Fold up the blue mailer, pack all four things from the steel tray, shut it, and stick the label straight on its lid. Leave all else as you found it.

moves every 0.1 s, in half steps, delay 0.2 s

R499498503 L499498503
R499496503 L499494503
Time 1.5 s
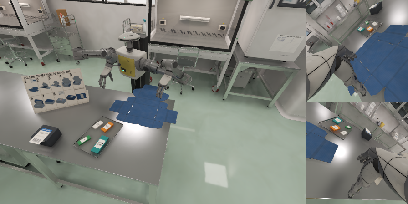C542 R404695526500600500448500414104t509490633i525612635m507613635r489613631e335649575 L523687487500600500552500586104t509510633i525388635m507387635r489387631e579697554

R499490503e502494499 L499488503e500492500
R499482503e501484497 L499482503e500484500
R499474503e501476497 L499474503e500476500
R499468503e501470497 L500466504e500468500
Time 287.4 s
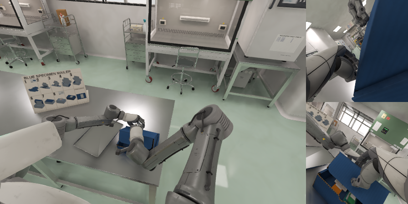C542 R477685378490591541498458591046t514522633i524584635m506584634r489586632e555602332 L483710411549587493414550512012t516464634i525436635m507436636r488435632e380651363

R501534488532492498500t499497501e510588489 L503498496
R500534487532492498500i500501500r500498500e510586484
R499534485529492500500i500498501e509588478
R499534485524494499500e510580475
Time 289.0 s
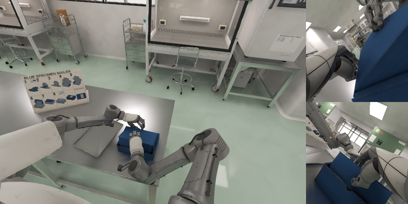C542 R476695373490582557491442581046t514521634i525585635m506583635r489578632e560627327 L483710411549587493414550512011t516463634i525435635m507436636r488435632e381651363

R496498491477508502500t500499500i500501500m500499500r500501500
R496500491477508502500i500499500
R497502490474506501500t500499500i500500499m500499499
R497506493472504502500t500498500i500501500m500499499r500502500
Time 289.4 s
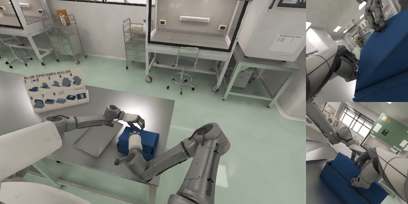C542 R475695372492591541496458591047t514522633i525585636m506585636r489579632e559621329 L483710411549587493414550512012t516464634i525435635m507436636r488435632e380651363

R497516493472502502500t500497500i500503500m500500499r500503500e500476504
R499522494472500502500t500498500i500502500m500498499r500502500e500476504
R500526496472498502500i500499500e501484502
R501526497477498502500m500496500e498494501
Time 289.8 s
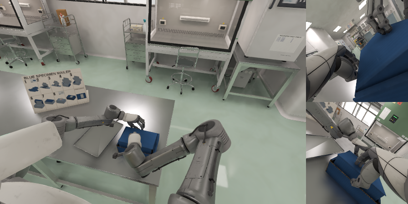C542 R475697370492597523500477597051t514519634i525587635m506587635r489581632e559617330 L483710411549587493414550512012t516464634i525436635m507436636r488435632e380651363

R502514499487500502500i500498500e500498500
R501504497m500497500e498500501
Re498500501
hold
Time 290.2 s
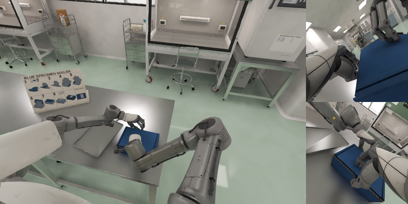C542 R474703369490599507499493600051t513519634i525586635m506586635r489582632e559615330 L483710411549587493414550512012t516464634i525436635m507436636r488435632e380651363

R501500497503498501500i500499500m500498500r500502500
R501504497515496499500t500502500m500500501
R502510495530494497500t500508500i500496500m500499501r500500499
R501512493536492496500t501517498i499491499m500497500r500499500e502550490
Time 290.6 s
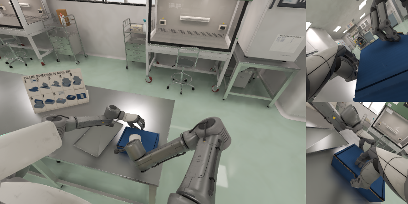C542 R474703369490599507499492600050t513519634i525585635m506584635r489582632e559615330 L483710411549587493414550512012t516464634i525435635m507436636r488435632e380651363

R501512493537492498500t501517497i499490499m500495499r500497500e501550488
R501508497526492499500t501518495i499488498m500492498e504534489 L498498496
R503504501517490498500t498490502i501502501m500500501e505514493 L497498495500498500500
R504502503513490498500t498490502i501504501m500502501r500497500 L497498495
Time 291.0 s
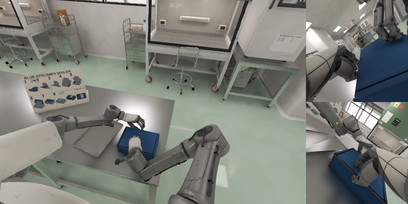C542 R475705369492595531493469595030t516533632i524577634m506581635r489582631e559625328 L483710411549587493414550512012t516464634i525435635m507436636r488435632e380651363

R504500503511490499500t499496502i501503501m500502501r500494500 L497498493500498500500
R502500504511490499500t500506499i500497500m500499500r500497500
R504500503513492498500t500508499i500496500m500498500r500496500 L498498492500498500500
R504502503513492498500t501510498i500496499m500497499 L498498492
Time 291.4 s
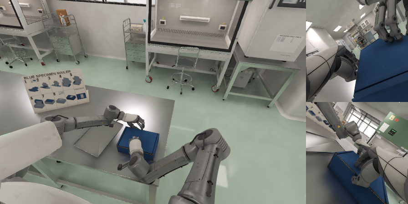C542 R475705370490591540486459590035t515527634i525577635m506580635r489577631e561627326 L483710410549587494414550511012t516464634i525435635m507436636r488435632e379651363

R504500503511490499500t501510498i500496499r500497500 L498498492500498500500
R504500503t501510498m500498500 Lt500499500i500500501
R502500504504498500500t500509498
Rt500505499i500501500m500500501
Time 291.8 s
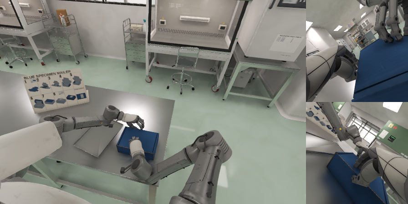C542 R475705370488588546479453585028t515530633i525571634m506577634r489573631e562629325 L482710410550587494414550510012t516464634i524436635m507436636r488435632e378651363

Rt500505499m500501500 Li501500500
R502498504500502500500t500505500i500502501 L502500495t500497500
R498490501489508501500t500502500i500502501r500501500e492482511 L502496504500498500500
R495480498481514502500t499498500i500504501r500503500e489474514 L501494515500496500500t501497499
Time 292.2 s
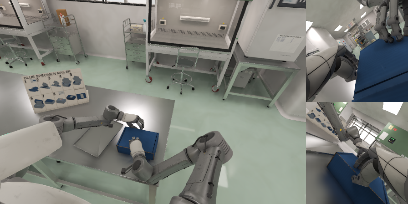C542 R475706370488587547478451585028t515530633i525571634m506577635r489573631e562629325 L482710410550587494414550510013t516465635i524436636m507436636r488435632e378651363

R494476496478516504500t499491500i500508500m500504500r500508500e491470513 L499492525502494499500
R494474492475516503500t499495500i500503500m500499500r500503500 L495486527t500501500
R495458489475514503500t499495500i500503500m500502500r500504500 L476462520501496502500
R499444489479510501500 L455438513501496502500t500503500i500499499m500499499r500499500
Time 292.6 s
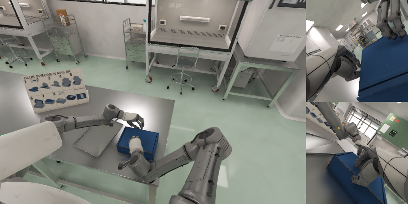C542 R475703370490592537487462591034t515527634i525576635m506578635r489576631e561624327 L482709414550586495414550508010t517462634i525436636m507436636r488435632e379650363

R520446486484506499500t499494500i500505500m500506500r500506500e519434498 L439436503500490500500
R546456480490500498500t500498500i500502500m500501500r500502500e541442478 L430448494500482500500t500501500m500499500
R573468476496494497500t499496500i500504500m500503500r500504500e567454454 L425460483500474500500t500503500i500497500m500497500r500497500
R589478473501492497500t500498500i500502500r500501500e581464437 L424468477499468498500
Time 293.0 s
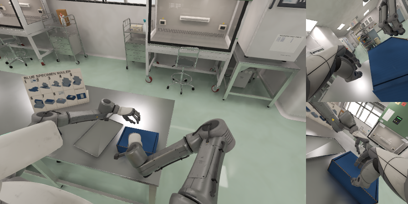C542 R476693367491597522495477597043t514521634i525580635m506581635r489581631e562613328 L473699417550587498413550504013t516464634i525435635m507435635r488434632e369643364

R594482470504490498500t500498500i500502500r500502500 L423474475499464498500t499504500i500496500m500496500r500496500
R593482468504490498500t500501500i500499500m500500501r500499500 L422474476500464500500t500502500m500498500r500498500
R593484468503490496500t500501500i500499500e571462412 L423474477500466500500t499504500i500496500m500496500r500496500
R594484470503490496500t500502500m500499500r500498500e564458407 L423476477499466498500t500502500i500498500m500498500r500498500
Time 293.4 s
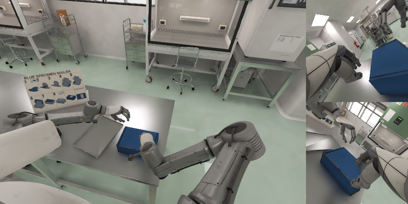C542 R494688362491597522489477597049t513518634i525583635m506584635r489584631e579605314 L456691414549587509415550484019t516467634i525432635m507432635r488431632e346638354

R593482473501490497500t500503500i500499500e561462397 L423476477499464498500t499504500i500496500m500496500r500496500
R594482470501490497500t500508499i500496499m500498499r500498500e553466393 L423474477502464499500t500502500i500498500m500498500r500498500
R596482469501490497500t500501500i500498500m500497500e543468391 L423476475502464499500t499504500i500496500m500496500r500496500
R594482470501492497500t500506499i500496500m500497500r500497500e537472389 L424476477500464500500t500502500i500498500m500498500r500498500
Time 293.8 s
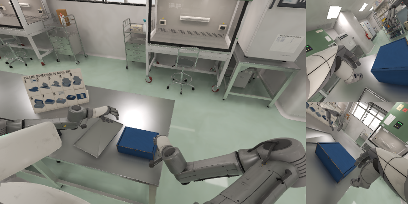C542 R514684356492597523481476595046t514520634i525582635m506583635r489583631e594597293 L439686410545587522422550461026t515471634i525428635m507428635r488427632e329634341

R593482473504492498500t500498501i500501501m500500501r500499500e528476391 L423476479500464500500t499505500i500496500m500495500r500495500
R587484474504490498500t500499500i500500501m500499500r500498500 L429478481500468500500
R556492482t500509499i500494499m500496499r500499500 L455486486500480500500e477478471
Rt500499500i500499500m500498500
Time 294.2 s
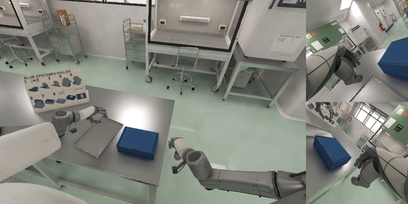C542 R534680350492597525474474593038t514525633i525579635m506580635r489580631e603591268 L422680406537587534436550442034t514474634i525424635m507424635r488423632e316630327

hold
R498500501
hold
hold
